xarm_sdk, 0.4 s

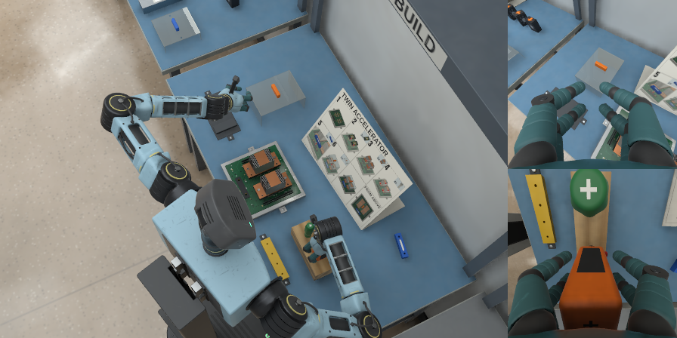R 369 -107 1009, 0 0 -100, 96 -27 0, 55, tips 19 -36 131, 19 36 131, -19 36 131, -19 -36 131. L 498 458 1136, 67 23 -71, 33 -94 1, 19, tips 19 17 131, 19 -18 131, -19 -17 131, -19 18 131. Base. Camera -147 -396 2907, 26 32 -91, 77 -64 -1
right.set_servo_cartesian([368.9, -107.2, 1009.5, 180.0, 0.2, 74.6])
right.set_gripper_position(421)
right.move_thumb(18.6, -35.7, 130.8)
right.move_index(18.6, 35.8, 130.9)
right.move_middle(-18.6, 35.8, 130.9)
right.move_ring(-18.6, -35.9, 131.0)
left.set_servo_cartesian([498.0, 458.2, 1136.4, 179.4, -44.8, 19.6])
left.set_gripper_position(143)
left.move_thumb(18.5, 17.3, 130.9)
left.move_index(18.6, -17.6, 131.1)
left.move_middle(-18.6, -17.5, 131.1)
left.move_ring(-18.6, 18.0, 131.3)
base.move(0.0, 0.0, 0.0)

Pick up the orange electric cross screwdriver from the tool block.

right.set_servo_cartesian([368.4, -107.7, 1006.1, 179.8, 0.0, 74.6])
right.set_gripper_position(347)
right.move_thumb(18.6, -30.7, 130.8)
right.move_index(18.6, 30.8, 130.9)
right.move_middle(-18.6, 30.8, 130.9)
right.move_ring(-18.6, -30.9, 131.0)
left.set_servo_cartesian([497.9, 458.3, 1136.4, 179.4, -44.8, 19.6])
left.set_gripper_position(144)
left.move_index(18.6, -17.9, 130.9)
base.move(0.1, 0.1, 0.0)
